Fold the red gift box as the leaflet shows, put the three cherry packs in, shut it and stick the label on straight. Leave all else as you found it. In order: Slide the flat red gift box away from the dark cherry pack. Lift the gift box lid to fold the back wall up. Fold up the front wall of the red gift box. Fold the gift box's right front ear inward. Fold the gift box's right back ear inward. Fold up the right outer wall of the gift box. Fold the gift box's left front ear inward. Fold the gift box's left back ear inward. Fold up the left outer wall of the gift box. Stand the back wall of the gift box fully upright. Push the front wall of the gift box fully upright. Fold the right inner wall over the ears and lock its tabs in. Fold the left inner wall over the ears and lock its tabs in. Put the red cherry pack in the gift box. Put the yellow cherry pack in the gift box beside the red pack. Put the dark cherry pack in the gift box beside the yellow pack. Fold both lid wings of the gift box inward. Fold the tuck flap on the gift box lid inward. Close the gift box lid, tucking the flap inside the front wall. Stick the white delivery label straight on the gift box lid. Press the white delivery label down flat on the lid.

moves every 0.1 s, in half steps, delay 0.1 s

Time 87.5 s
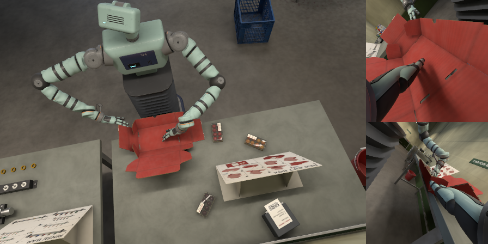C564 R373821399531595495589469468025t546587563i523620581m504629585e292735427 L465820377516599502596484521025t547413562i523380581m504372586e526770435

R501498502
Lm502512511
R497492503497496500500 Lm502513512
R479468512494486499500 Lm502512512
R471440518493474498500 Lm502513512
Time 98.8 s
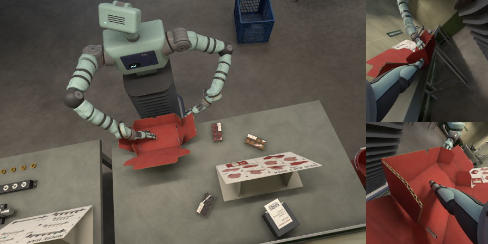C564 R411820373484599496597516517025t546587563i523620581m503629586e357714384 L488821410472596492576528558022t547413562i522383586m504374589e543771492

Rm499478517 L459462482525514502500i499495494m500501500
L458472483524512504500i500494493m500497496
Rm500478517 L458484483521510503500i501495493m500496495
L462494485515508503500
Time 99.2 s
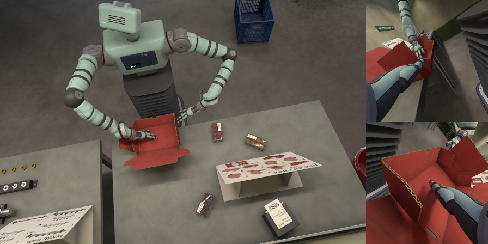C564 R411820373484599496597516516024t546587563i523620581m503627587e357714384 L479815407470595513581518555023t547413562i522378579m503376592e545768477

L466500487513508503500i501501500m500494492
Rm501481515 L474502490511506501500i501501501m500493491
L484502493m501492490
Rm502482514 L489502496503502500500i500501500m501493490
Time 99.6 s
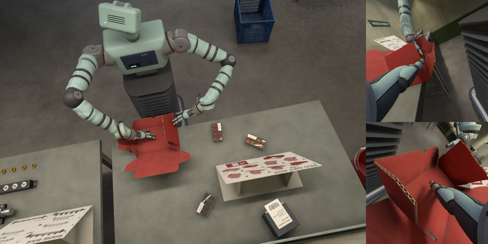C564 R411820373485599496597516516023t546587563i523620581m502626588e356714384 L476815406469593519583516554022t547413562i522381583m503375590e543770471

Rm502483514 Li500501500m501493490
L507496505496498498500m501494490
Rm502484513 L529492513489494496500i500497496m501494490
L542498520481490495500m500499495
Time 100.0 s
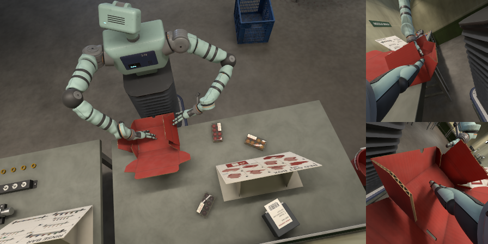C564 R411820373485599496598515516024t546587563i523620581m503627588e356714384 L479814407470594513581518556024t547413562i522383585m504370582e545769475

Rm501484513 L546512524472486497500m500500497
Rm501485513 L538526544468484495500m501498497
Rm502485513 L526534572466482494500m501498498
Rm502486513 L514526564476486496500m500500502
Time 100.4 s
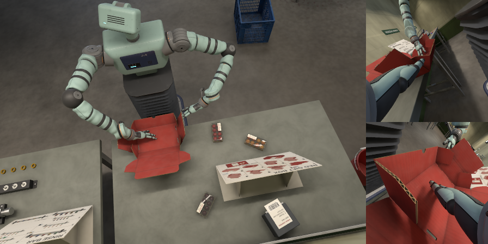C564 R411820373485599496597516516024t546587563i523620581m503627587e356714384 L487820416472595489575529560025t547413562i522382584m504368579e544768498

Rm502486512 L506512529490494498500i500501500m500502505
L501502504i501498497
hold
Rm503486512 Lm500501502
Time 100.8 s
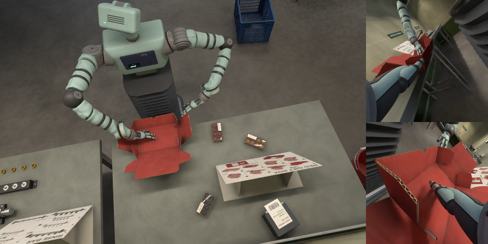C564 R411820373485599496597516516024t546587563i523620581m504628587e357714384 L487821419473595484574531560024t547413562i522383585m504370584e542768504

R499512498 L505478509499504498500
R501512486m502487512 L514448520496508501500
R503514469 L519422520497508505500
R506514454m499488511 L519402513499504511500
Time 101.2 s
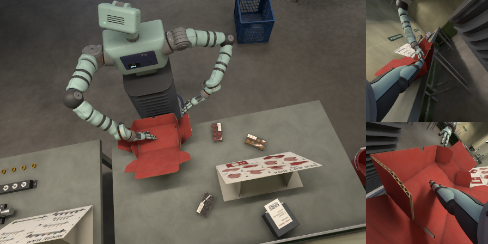C564 R412820369484599497597516517024t546587563i523620581m513628586e357716384 L490811423471594484576533557024t547413562i522382585m504371585e545760507

R507514442m492488512 L506416485507488521500
R507512440m489487512 L489450449518470529500
R505512447m488487512 L477470428525460537500
R503512459m487487513 L473478423526458538500
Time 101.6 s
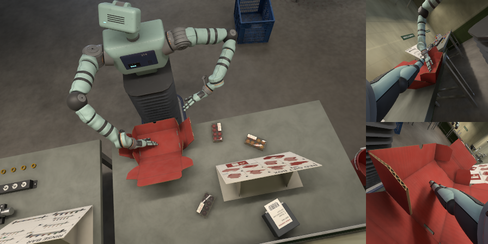C564 R414821357484599497597517518025t546587563i523621581m513629584e360721383 L488798412452587488552539576024t547413562i522382585m504371585e548755501

R500512474i499500500m486486513 L473482423526456538500
Rm486486514 L472482425525456537500
Rm486485514 L474482433524460532500
Rm487484514 L480486447519468526500e511462434
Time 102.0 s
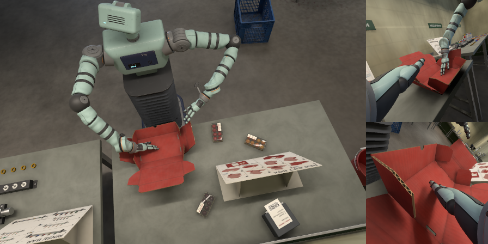C564 R414821355484599497597517518025t546587563i523620581m508630584e361722383 L482794397436575486517531593024t547413562i522382585m504371585e551749485

Rm489484515 L482486456515474524500e496518467
Rm489484515 L480486454515472524500e478584492
Rm488483515 L479486442521464529500e458628493
L478484430525458534500
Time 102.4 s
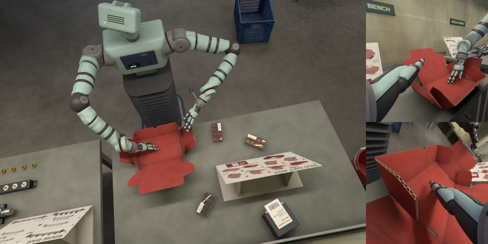C564 R415820355484599496597517518025t546587563i523620581m504630585e361722383 L477791388427565481493521598024t547413562i522382585m504371585e547763480

L475484425526454535500
L472482425526454535500
L470482426525456537500
L469484427525456537500
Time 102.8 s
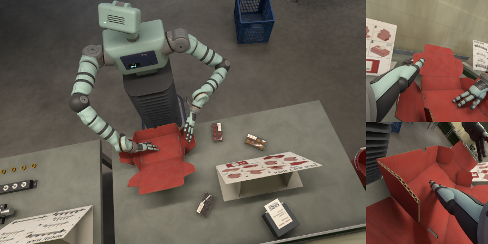C564 R415821355484599496597517518025t546587563i523620581m501630585e361722383 L471787369419547464456491589024t547413562i522382585m504371585e532785469

Rm493483514 L467482429526456535500
Rm494483514 L468482433526456535500
Rm495483515 L470484439524460532500
Rm496482515 L475486451517470524500
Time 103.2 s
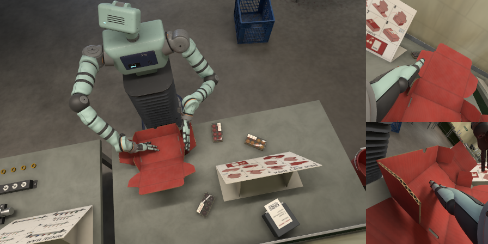C564 R415821354484599496597517518025t546587563i523620581m501629585e361722383 L466784356422535449438465571024t547413562i522382585m504371585e515795454

L486492473510484512500
Rm497482515
Rm497482516
hold
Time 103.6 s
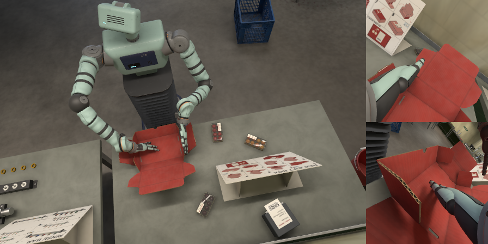C564 R415821354484599496597517518025t546587563i523620581m501629585e361722383 L464783352423533445436459565024t547413562i522382585m504371585e510795450

Rm497482516
Rm498482516
hold
Rm498481516 L502500499
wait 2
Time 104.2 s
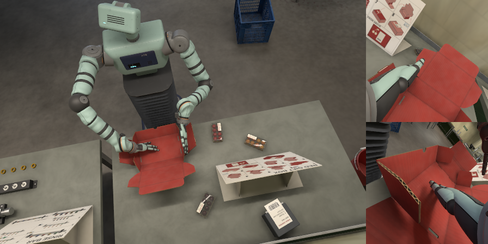C564 R415820354484599496597516517025t546587563i523620581m503629585e361722383 L464783352423534445436459565024t547413562i522382585m504371585e510795450

Rm498481516
R493512501 L497498500i500497496
Lt504503502i500499499m500501501
Lt517520513i498508507m500508507
Rm498481516 Lt516545528i497516513m499519514
Lt494568538i496523516m499530516
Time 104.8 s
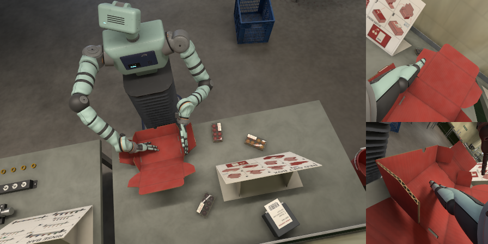C564 R415820354484599496597517517025t546587563i523620581m503629585e361722383 L464783352423534445436459565033t561429574i521389591m504379593e510795450

Lt457578531i497521513m500527512
Lt455558516m500519507
Rm499481516 Lt467532503i499508504m500511503
Lt487515497m500506501
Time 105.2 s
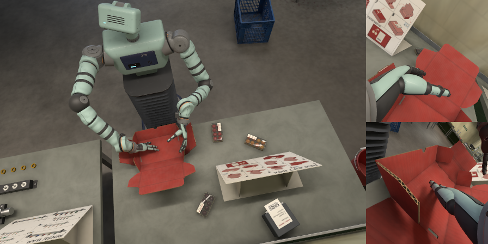C564 R415820354484599496597517517025t546587563i523620581m503629585e361722383 L464783352423534445436459565081t525501606i518408603m503406605e510795450

Lt491502499i500503501m500504500
L504504492498498501500t494494500i500507501m500508500
L512514480t496487500i500512501m500512500
L517524470498496504500t498487500i500513500m500512500
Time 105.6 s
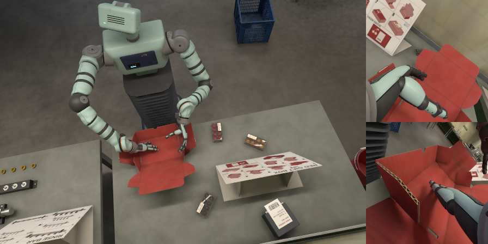C564 R415820354484599496597517517025t546587563i523620581m504629585e361722383 L466785350424533444436459565072t513501605i518418605m503417605e510795450

L520532465495496507500t499489500i500512500m500512500
L520534471495496507500t500494500i500510500m500512500
L515534480497496505500t500495500i500505500m500505500
L510528490495498504500i500503500m500505500
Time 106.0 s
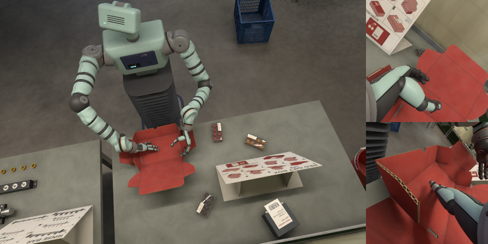C564 R415820354484599496597517517025t546587563i523620581m504629585e361722383 L470792344424527441436458564048t513491605i518431605m504430605e509796451

L505520496497500503500t500493500i500503500m500501500
L499514498498500501500t500501500i500501500
L493514498498500501500t500501500m500501500
L487514497t500502500
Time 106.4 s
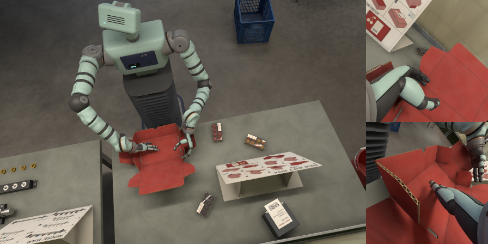C564 R415820354484599496597517517025t546587563i523620581m504629585e361722383 L470796343423525441437458565043t513488605i518433605m504431605e508797452

L479512497
L475506508
L474502522
L474500532
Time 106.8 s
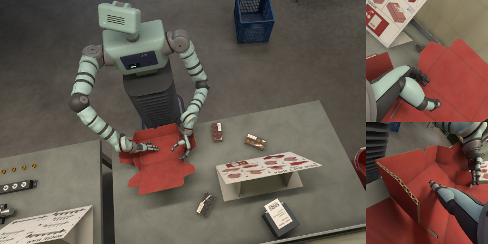C564 R415820354484599496597517517025t546587563i523620581m504629585e361722383 L466798344423525441437458565044t513489605i518432605m504432605e505799454

L477502535501500502500e492512525
L481504534e496512527
Rm498480516 L483508532m498500500e494512528
L484512531
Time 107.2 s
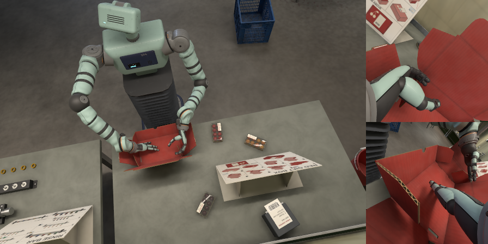C564 R415820354484599496597517517025t546587563i523620581m503629585e361722383 L462798351423525441436459565044t513489605i518432605m505433605e503802459

L484514528
L488510520m497498500
hold
Lm497498500
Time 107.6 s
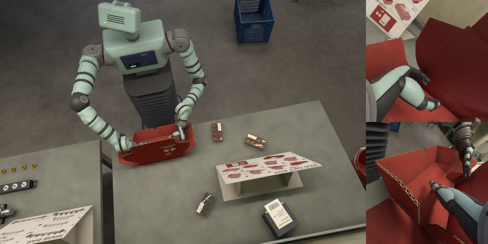C564 R415820354484599496597517517025t546587563i523620581m503629586e361722383 L460799356423525441436459565044t513489605i518432605m506433605e502804463

Rm499481516
Lm496498500
R500500500500498510500
R507480499500496510500m499481516
R510458500500496510500 Lm495498500
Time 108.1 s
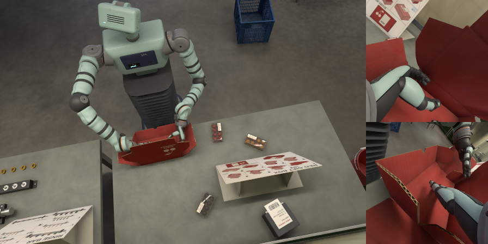C564 R415819354483598496597517518023t546587563i523620581m503625590e362720383 L460799356423525441436459565044t513489605i518432605m505433605e502804463

R510438502501498507500m500486510
R503434523503504487500m501504497 Lm495496500
R492444550508512465500m501513490 Lm495496500
R487464575507518458500m501515488 Lm494496501
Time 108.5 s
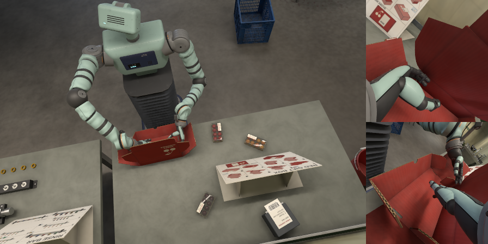C564 R417806359493600498598508516018t547587563i523621581m503616597e354711385 L460799356423525441436459565044t513489605i518432605m505434605e502804463

R491484596504524463500
R498500608501526470500m500507493
R505510613501524476500m500505495 L500510503m494498500
R507514613501524479500
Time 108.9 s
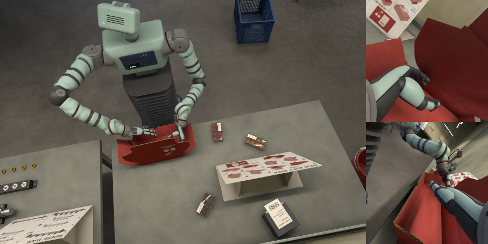C564 R417805382516599498599484498024t546587563i523621581m504628587e335715388 L459799356424525441436460566045t513489605i518432605m504432606e502804463

R506518609502526480500e463564505
R516538580500524482500
R530568543497522484500
R538582515498518488500
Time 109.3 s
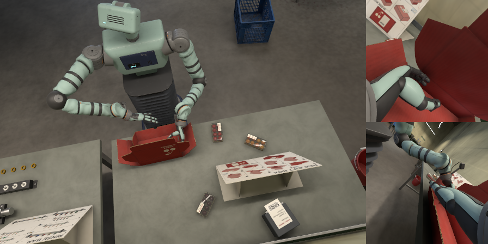C564 R420812398527596495594473482025t546587563i523621581m504629586e331734388 L459799356424525441436460566045t513489605i518432605m504431606e502804463

R537576495498514491500e527600501 Lm494499499
R528538480497510497500
R516490466500504503500
R509472467 Lm494498500
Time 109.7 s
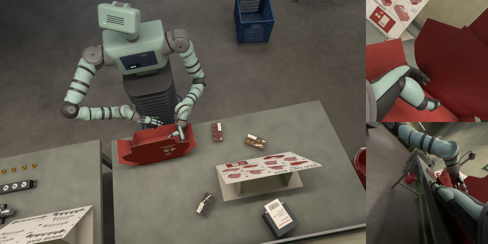C564 R427824397530595491591469473025t546587563i523621581m504629586e336744387 L459799356424525441436460566044t513489605i518432605m504433605e502804463

R505478475500500503500m500501499
R503484479500500503500 L498516504494502499500
R503486479501500504500m499501498 L495522507482506491500
R503488479m498502497 L495526509474508488500
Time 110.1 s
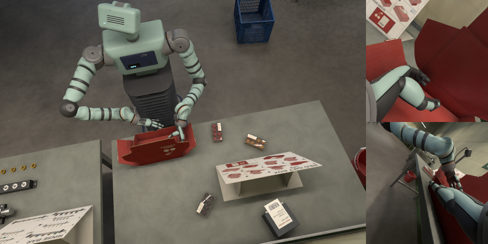C564 R428819391527596492592472473024t546587563i523621581m506628587e338738386 L459800357424524440436469570044t513489605i518432605m503433605e502804465

R503492479501500502500m497501498 L498528510474508488500
R503494482m496502497 L499530508473508486500
L501532507473508486500m495498501
Rm495502497 L499532506473508486500
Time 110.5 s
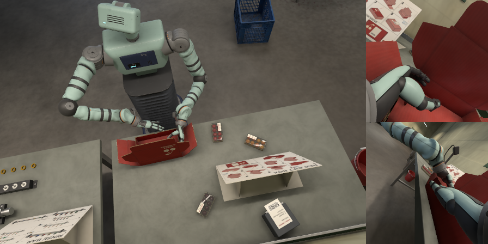C564 R428818388526596492592473473023t546587563i523621581m507626588e339736386 L459802358423521440437493578045t513489605i518432605m503432605e503805471

L499532506473508486500
Rm494503497 L501528504480506491500m494501500
Rm493503497 L501526502486504496500
R500498497501502502500 L497522500494502499500m494504499
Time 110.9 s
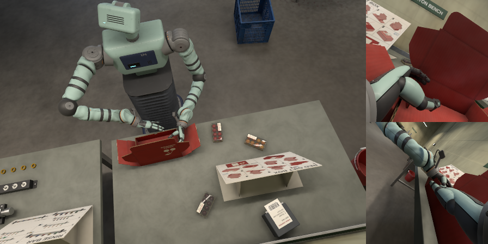C564 R428818388526596492592473474023t546587563i523621581m506626588e339736386 L458805360423518439442518580047t513489605i518432605m504428606e501806474

R502498496m493503497 L493518498m494506499
Rm493503497 L489516496504500505500t500496500i500502500m497502500
Rm492504496 L489516496t501489499i500507500m499505500
Rm492504495 L493514498t501481496i500512498m499508499
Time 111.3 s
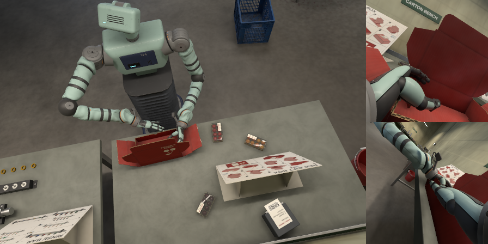C564 R428818388526596492593473474024t546587563i523621581m506626588e339736386 L456806359423518439443523579046t513487605i518433605m505425605e498807473

Rm492506493 Lt501482496i500512498m498511499
Rm492505493 Lt500493498i500504499m497511499
Rm492506493 Lt500505501i500497501
R502498499 Lt499511502i500493501m497505500
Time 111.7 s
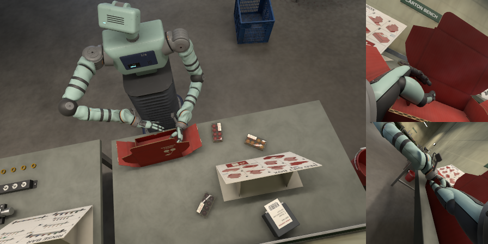C564 R428818388526596492593473474024t546587563i523621581m505628587e339736386 L456807359423519439443521579023t514472602i518443604m506431604e499807473

R482492507500500500500m491505493 L500514500t499511502i500493501
R457482517500498497500 L498518501500500503500t499509502i500494501m497503501
R432464515501496494500m495503496e420474532 L498518501
R416444502499496493500m504498503e403458549 Lt500504500
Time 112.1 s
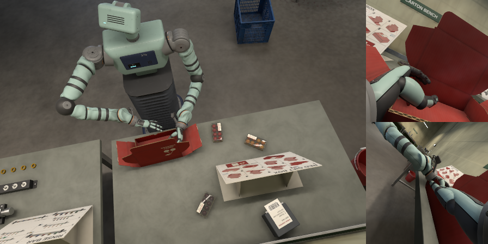C564 R422815390527596492593472475027t546587563i523621581m496633580e329733390 L456807359423520439443522579038t513483604i518436605m507430605e499807473

R412434487499496493500m507497505 Lt500503500i500499500m496504500
R413432476501498494500m506498503 Li500499500m496504500
R424438454499502496500
R438450427500506497500 Li500499500
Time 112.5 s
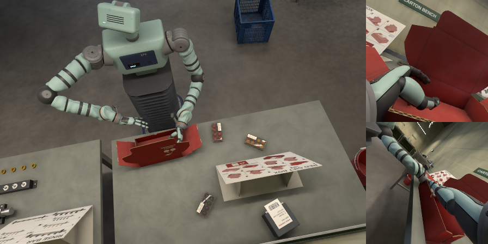C564 R401800384533594491591466477025t546587563i523621581m503629586e308724405 L456807359423521440444523580042t513486604i518434606m507429605e499806473

R449462407502508499500m501501498 Lt499501500m496504500
R457468398500510500500m501501498
R463472396500512500500
R468474395500514500500m500501498
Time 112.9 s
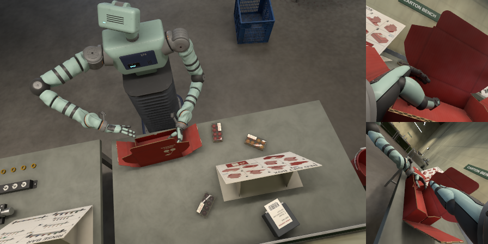C564 R392793366533594490589466471024t546587563i523621581m504628587e304723409 L456807359423521440444523580043t513487604i518434606m507428605e500806473

R477482400498512501500
R489492408498510501500
R505498424498508501500 Lt500501500
R513500437
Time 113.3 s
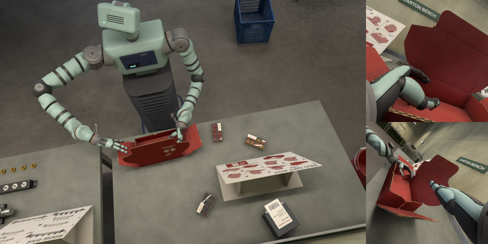C564 R387790345532594488587466464024t546587563i523621581m504627589e310725403 L456807359423521440444523580043t513487604i518434606m507428605e500806473

R519500451
R522498461m499502497
R522498474m499503496 Lt499500500
R520498484 Lt500499500
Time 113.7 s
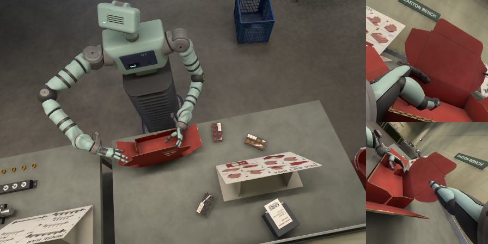C564 R391790334532594487587466464023t546587563i523621581m505626590e316727398 L455807359423521440444523580044t513487604i518434606m507428605e499807473

R514498491m498504494 Lt500498500i500501500m496505500
Rm498504494 Lm496506500
R486494511500494500500m497504493
R459490531501484502500m497504493 Lt499500500m496505500
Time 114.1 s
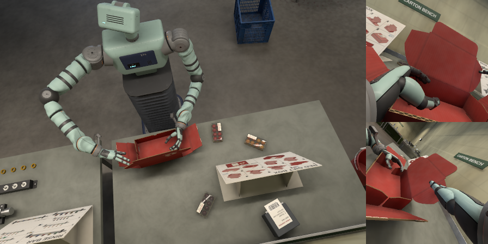C564 R392790333532594487587465465023t546587563i523621581m505626589e315727398 L455807359423521440444523580042t513486604i518434606m507428605e499807473

R432488540502470499500m497504493 Lt499501500i500499500
R416488540501456492500m497503493
R422492528500452487500m500501497 Lt499502500
R439496514500454487500
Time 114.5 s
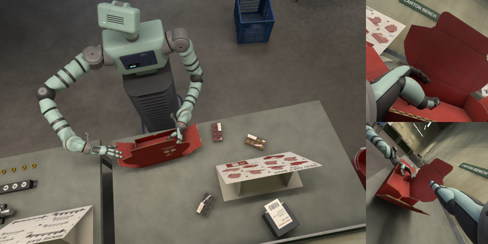C564 R375788342539592496591460492025t546587563i523621581m502630584e309730403 L455807359423521440444523579043t513486605i518434606m507428605e499807473

R465498505500468490500m502499502
R488498502
Rm501499502
Rm500500501 Lt500499500
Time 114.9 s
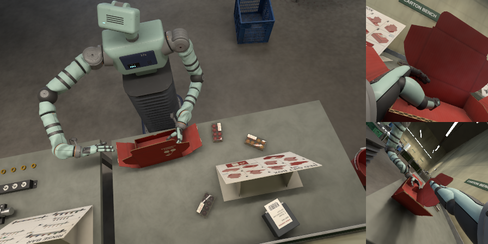C564 R370787343544590502590456505025t546587563i523621581m504629585e310733402 L455807359423521440444522579044t513487605i518434606m507428605e499807473

hold
Rt505497502i499498503m500499501
Rt518479512i498490510m500494505
Rt516455528i497483516m500481514
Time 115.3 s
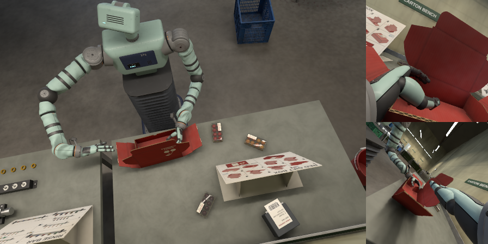C564 R370787343544590502590456505027t552583566i522618585m504627588e310733402 L455807359423521440444522579043t513486605i518434606m507428605e499807473

Rt495432538i496476518m500470517
Rt457422531i497477514m500470513
Rt452441516
Rt467466502m500489502
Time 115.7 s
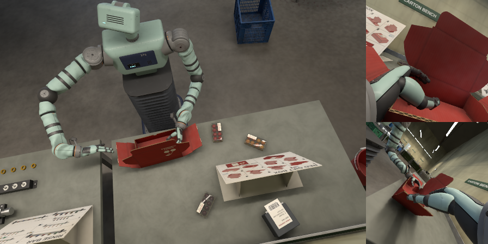C564 R370787343544590502590456505070t540513605i518593603m504597604e310733402 L455807359423521440444522579043t513486605i518434606m507428605e499807473

Rt487485497
Rt492498499i500498500m500496500
R507516499502498499500t494508500i500493501m500493500 Lt499501500
R516542497t496509501i500493501m500488500
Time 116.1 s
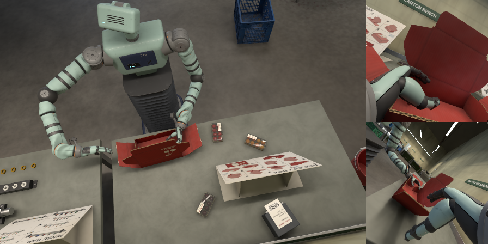C564 R371789343544590503590456505081t514494604i518586605m504588605e311734401 L455807359423521440444522579043t513486605i518434606m507428605e499807473

R519562495499498498500t499507500i500493500m500495500
R522568495499498498500i500494500m500495500
R523548499500498497500t500507501i500496501
R524516501501500494500t500501500i500498500m500497500
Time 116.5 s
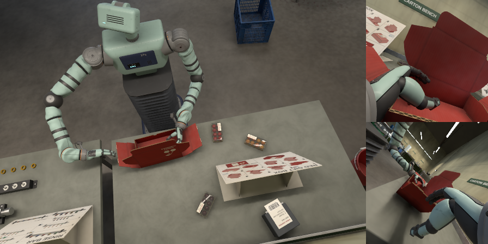C564 R375802342546589504589454507065t513502604i518578605m504580605e316743398 L455807359423521440444522579043t513487605i518434606m507428605e499807473

R529488504501498492500
R540472508501494492500
R550466511501494492500
R560468513
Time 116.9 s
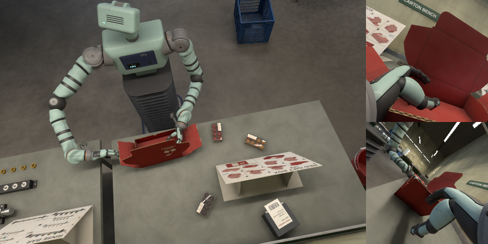C564 R383798344551586506585448509063t513502604i518577605m504578605e317743397 L455807359423521440444522579043t513487605i518434606m507428605e499807473

R565474516
R565480516500500497500
R563490513501496494500
R559498511502494493500
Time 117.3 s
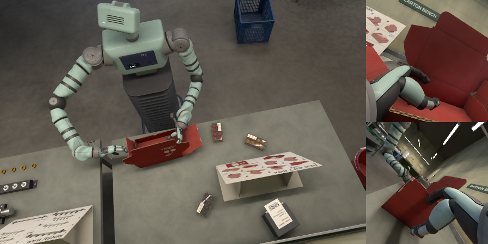C564 R395794347553585506584447509063t513501604i518577605m504577605e320742395 L455807359423521440444522579043t513487605i518434606m507428605e499807473

R552508509502492493500
R546514509501490494500
R543518509499492498500i500503500
R546520509498494507500
